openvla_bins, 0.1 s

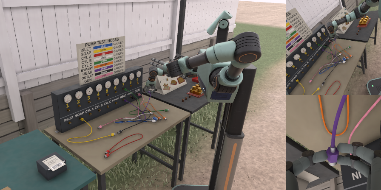R 56 -14 2133, -12 77 62, -97 4 -25, 13, tips 0 -17 129, 12 14 131, -12 12 131. L 142 -142 1350, -3 -8 100, 90 44 6, 126, tips 0 102 126, 12 -103 129, -12 -103 129. Base. Camera 981, 3 -91 -42

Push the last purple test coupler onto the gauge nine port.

123 117 128 133 104 117 1 128 126 130 128 130 130 128 130 130 128 128 128 128 128 128 255 128 128 128 128 128 128 128 128 128 128 128 128
